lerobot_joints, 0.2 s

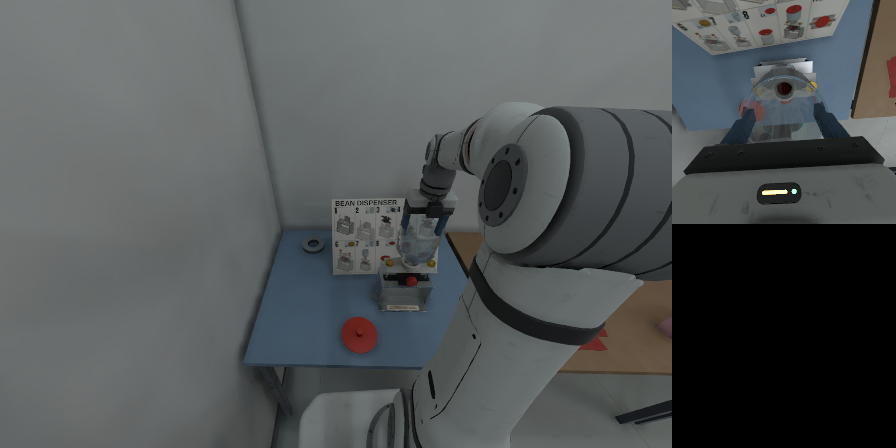R joints 16 5 108 0 67 -12, 471 -113 320, 0 0 -100, -7 -100 0, 84. Torso joints 465. Base. Camera 9 146 728, 78 -4 -63, -5 -100 0
{"j1.pos": 15.5, "j2.pos": 4.5, "j3.pos": 108.2, "j4.pos": 0.2, "j5.pos": 67.1, "j6.pos": -11.6, "grip.pos": 77, "t1.pos": 465.2, "forward.pos": 0.0, "left.pos": 0.0, "turn_left.pos": 0.0}

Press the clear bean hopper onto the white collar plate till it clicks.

{"j1.pos": 15.5, "j2.pos": 4.9, "j3.pos": 109.1, "j4.pos": 0.2, "j5.pos": 65.8, "j6.pos": -11.6, "grip.pos": 81, "t1.pos": 465.3, "forward.pos": 0.0, "left.pos": 0.0, "turn_left.pos": 0.0}
